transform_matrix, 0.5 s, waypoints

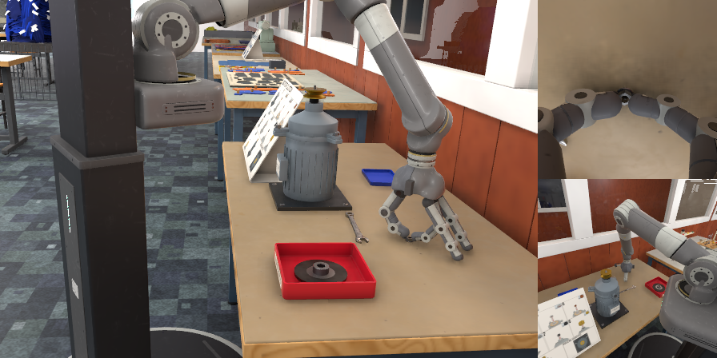R 503 -340 9, 0 0 -100, 34 -94 0, 5, tips 0 -18 158, 30 117 164, 0 11 160, -30 114 166. Base. Camera -400 -1036 488, 55 78 -31, 82 -57 4
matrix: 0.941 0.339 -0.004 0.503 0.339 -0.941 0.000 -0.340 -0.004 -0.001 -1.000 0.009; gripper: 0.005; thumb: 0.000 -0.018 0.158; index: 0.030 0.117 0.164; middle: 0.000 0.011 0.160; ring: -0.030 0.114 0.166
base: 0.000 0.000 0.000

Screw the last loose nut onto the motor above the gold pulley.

matrix: 0.941 0.338 -0.004 0.503 0.338 -0.941 0.000 -0.339 -0.004 -0.001 -1.000 0.017; gripper: 0.000; thumb: 0.000 -0.013 0.155; index: 0.030 0.106 0.171; middle: 0.000 0.003 0.156; ring: -0.030 0.105 0.172
